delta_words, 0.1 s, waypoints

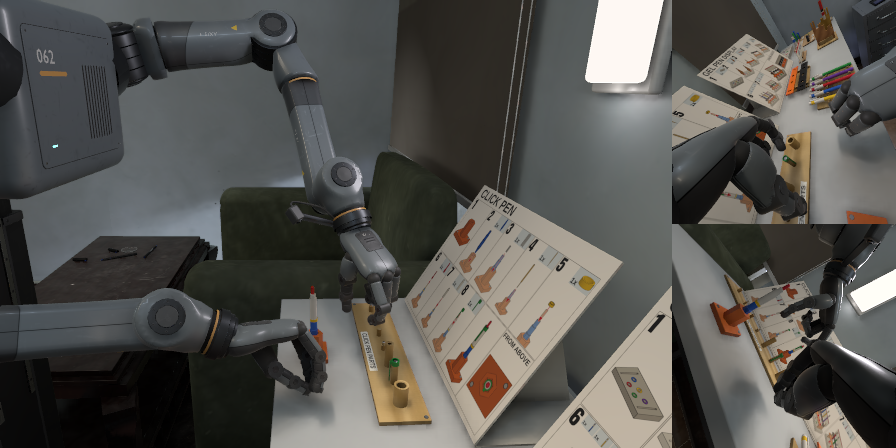R -31 414 557, 56 82 -14, 75 -42 52, 0, tips 17 41 123, 24 52 124, 6 50 124, -13 51 121. L 55 355 654, -1 100 -1, -61 0 79, 40, tips 17 -3 124, 27 -77 110, 6 -43 75, -13 -40 66. Base. Camera 466, 1 30 95, 100 -3 0

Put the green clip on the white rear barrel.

R right 0 tipaway 0t501503499i500497499m500499500r499501500 L right 35 down 20 near 21 cw 3 close 12t500491488i499509499m500500500r500500500
